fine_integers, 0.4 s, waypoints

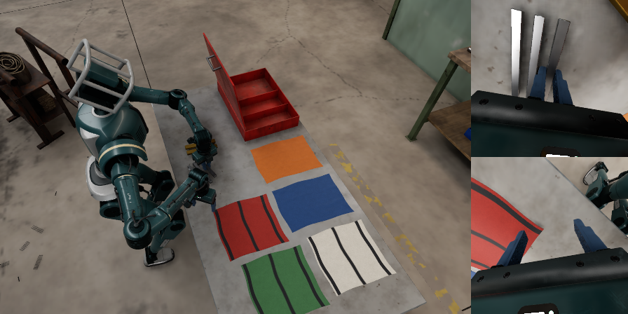R 300 -374 78, -1 -1 -100, -77 63 0, 80. L 379 -141 33, -1 0 -100, 95 32 -1, 13. Base. Camera 213 -1114 1319, 19 59 -78, 94 -34 -3
30038,-37438,7820,13431,-28309,39,7980,37914,-14142,3327,-18341,-25465,82,1341,0,0,0

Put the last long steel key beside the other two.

30028,-37434,7821,13431,-28308,40,7980,38110,-13962,1506,-18334,-25470,84,0,-5,-5,0
